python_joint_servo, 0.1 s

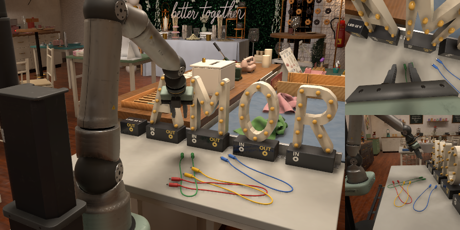R joints -14 6 -15 120 24 28 -38, 535 34 977, 47 16 -87, 33 -95 0, 32. Torso joints 423. Base. Camera -549 -531 1353, 84 46 -30, 48 -88 -1
arm.servo_j([-0.246, 0.099, -0.264, 2.090, 0.412, 0.493, -0.661])
arm.gripper.move(0.032)
torso.move(0.423)
base.move(0.000, 0.000, 0.000)

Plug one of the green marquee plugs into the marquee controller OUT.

arm.servo_j([-0.246, 0.092, -0.263, 2.083, 0.399, 0.505, -0.647])
torso.move(0.398)
